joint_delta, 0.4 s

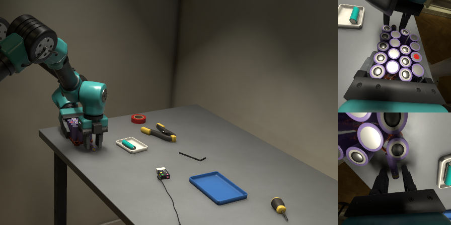R joints -20 55 91 -27 44 -40, 674 -40 26, 0 0 -100, 99 -15 0, 34. L joints 2 60 73 47 68 55, 681 83 23, -14 -89 -43, -99 15 1, 74. Camera -179 -1560 820, 58 74 -35, 80 -59 7

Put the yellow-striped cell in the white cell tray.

R502506502494492505500 L499499501497498502486
